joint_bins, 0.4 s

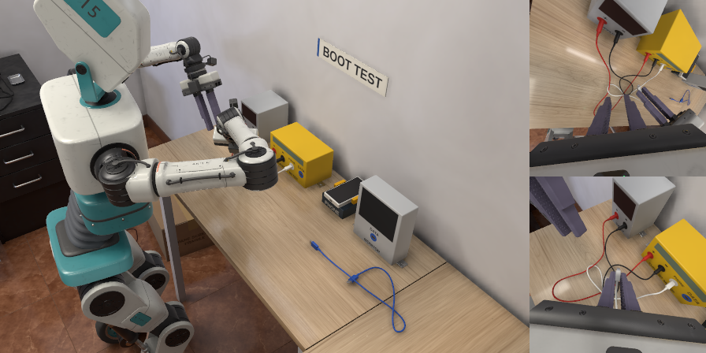R joints 98 29 -103 113 -106 51 36, 462 29 90, 30 44 -85, 82 -57 0, 12. L joints 62 56 -49 118 -85 85 96, 420 148 143, 9 -48 -87, 60 -67 43, 30. Torso joints 329. Base. Camera -68 -1217 1109, 34 69 -63, 90 -44 0

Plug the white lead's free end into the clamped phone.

132 170 119 137 116 133 149 0 130 119 132 145 122 118 95 60 129 128 128 128
